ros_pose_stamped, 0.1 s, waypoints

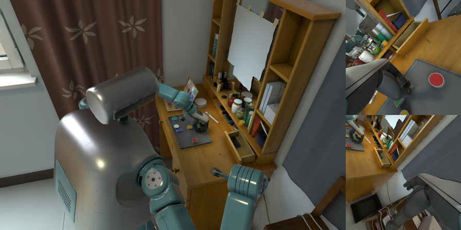R 332 -436 226, 0 0 -100, 100 0 0, 96, tips 15 -12 123, 21 106 124, 4 106 125. L 600 14 19, 0 0 -100, -76 64 0, 6, tips 15 -31 124, 16 -60 125, 6 -44 73. Base. Camera -105 -576 877, 50 58 -64, 76 -65 0
right_pose: {position: {x: 0.3319, y: -0.4359, z: 0.2262}, orientation: {x: 0.707, y: 0.707, z: -0.001, w: 0.000}}
right_gripper: {position: 0.0960}
right_thumb: {thumb_x: 0.0150, thumb_y: -0.0120, thumb_z: 0.1231}
right_index: {index_x: 0.0212, index_y: 0.1056, index_z: 0.1243}
right_middle: {middle_x: 0.0040, middle_y: 0.1063, middle_z: 0.1253}
left_pose: {position: {x: 0.5997, y: 0.0141, z: 0.0190}, orientation: {x: 0.422, y: -0.907, z: 0.001, w: 0.000}}
left_gripper: {position: 0.0061}
left_thumb: {thumb_x: 0.0151, thumb_y: -0.0309, thumb_z: 0.1242}
left_index: {index_x: 0.0156, index_y: -0.0604, index_z: 0.1250}
left_middle: {middle_x: 0.0059, middle_y: -0.0435, middle_z: 0.0726}
base: {forward: 0.0000, left: 0.0000, turn_left: 0.000}

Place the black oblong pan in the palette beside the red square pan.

right_pose: {position: {x: 0.3319, y: -0.4359, z: 0.2263}, orientation: {x: 0.707, y: 0.707, z: -0.001, w: 0.000}}
left_pose: {position: {x: 0.5997, y: 0.0141, z: 0.0192}, orientation: {x: 0.423, y: -0.906, z: -0.002, w: 0.001}}
left_gripper: {position: 0.0000}
left_thumb: {thumb_x: 0.0161, thumb_y: -0.0408, thumb_z: 0.1217}
left_index: {index_x: 0.0172, index_y: -0.0516, index_z: 0.1222}
left_middle: {middle_x: 0.0059, middle_y: -0.0433, middle_z: 0.0720}
base: {forward: -0.0001, left: -0.0001, turn_left: 0.001}
